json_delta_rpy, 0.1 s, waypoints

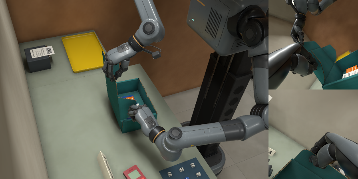R 559 65 290, 21 -2 -98, 97 -9 21, 0, tips 17 39 122, 24 51 124, 6 52 124, -13 42 57. L 507 148 154, 22 -79 -57, -16 55 -82, 0, tips 16 -46 122, 24 -51 125, 6 -48 123, -14 -43 57. Base. Camera 837 774 979, -33 -63 -70, -91 42 5

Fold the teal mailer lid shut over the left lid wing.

{"right": {"position": {"x": -0.6, "y": 0.2, "z": -4.0}, "rotation": {"roll": -0.1, "pitch": 0.2, "yaw": 0.7}, "thumb": {"thumb_x": 5.6, "thumb_y": 35.0, "thumb_z": -19.6}, "index": {"index_x": -1.9, "index_y": -19.2, "index_z": -9.9}, "middle": {"middle_x": 0.0, "middle_y": -17.3, "middle_z": -11.4}, "ring": {"ring_x": 0.2, "ring_y": -0.7, "ring_z": 0.4}}, "left": {"position": {"x": -9.2, "y": -21.1, "z": 2.4}, "rotation": {"roll": 0.0, "pitch": -0.5, "yaw": 4.1}, "thumb": {"thumb_x": 6.1, "thumb_y": -30.8, "thumb_z": -17.6}, "index": {"index_x": -2.0, "index_y": 19.5, "index_z": -9.8}, "middle": {"middle_x": 0.0, "middle_y": 13.1, "middle_z": -8.1}, "ring": {"ring_x": 0.2, "ring_y": 0.4, "ring_z": 0.4}}}
